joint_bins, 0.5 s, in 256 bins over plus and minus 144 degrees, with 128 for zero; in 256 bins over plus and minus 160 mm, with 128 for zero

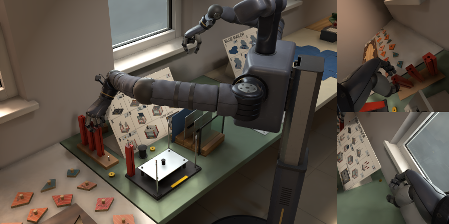R joints 80 93 -63 123 86 -69 23, 440 -380 332, 0 0 -100, 98 17 0, 22, tips 15 28 125, 24 65 125, 6 66 126, -10 40 66, -22 39 60. L joints 93 12 -111 58 69 -88 114, 684 173 172, 0 1 -100, -43 -90 0, 32, tips 15 -24 124, 24 -71 125, 6 -71 125, -10 -40 66, -22 -39 59. Torso joints 759. Base. Camera -74 1307 1062, 30 -79 -53, -94 -35 -1

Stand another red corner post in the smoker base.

128 128 128 128 128 128 128 59 128 128 128 128 128 128 128 128 128 128 128 128 128 128 128 127 128 128 127 128 129 128 86 127 133 129 128 126 128 128 127 128 128 128 129 128 128 129 128 128 128 128
